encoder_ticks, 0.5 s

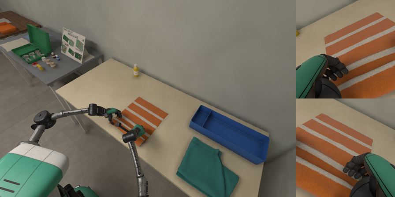R joints 97 39 -62 98 59 -78 59, 653 -77 865, 0 26 -96, 100 1 0, 58, tips 15 11 124, 21 83 125, 4 83 125, -13 84 122, -28 86 109. L joints 106 44 -74 99 66 -71 61, 656 100 864, 1 -26 -97, -100 -2 0, 58, tips 15 -11 124, 21 -83 125, 4 -83 125, -13 -84 121, -28 -86 109. Torso joints 89. Base. Camera 304 -437 1761, 55 39 -74, 59 -80 1
3152,2486,1343,3168,2720,1165,2716,58,15,11,124,21,83,125,4,83,125,-13,84,122,-28,86,109,3258,2553,1208,3174,2794,1238,2745,58,15,-11,124,21,-83,125,4,-83,125,-13,-84,121,-28,-86,109,89,0,0,2048

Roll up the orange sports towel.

3086,2601,1319,3401,2533,1240,2853,72,15,3,124,21,91,125,4,91,125,-13,91,122,-28,93,108,3216,2673,1178,3411,2581,1313,2905,73,15,-3,124,21,-91,125,4,-91,125,-13,-91,121,-27,-93,108,90,0,0,2048
